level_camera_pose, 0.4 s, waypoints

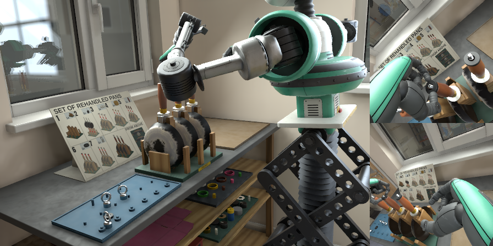R 186 107 1472, -50 47 -72, -82 0 57, 21, tips 14 22 125, 15 72 126, 6 43 74, -10 40 66, -22 39 59. L -43 151 1273, 4 100 -2, 77 -5 -63, 13, tips 17 -27 107, 17 -65 108, 6 -45 63, -10 -43 56, -22 -42 51. Base. Camera 490, -1 25 97, 100 6 0
R547527618450547428418500557021t500500500i500500500m500500500r500500500l500500500 L489538568504600498577495437013t500500500i500500500m500500500r500500500l500500500 B500500500

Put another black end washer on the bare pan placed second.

R547527618450548428418500557021l500501500 L489539568504600498578496437013t500501500i500499500r500501500l501501500
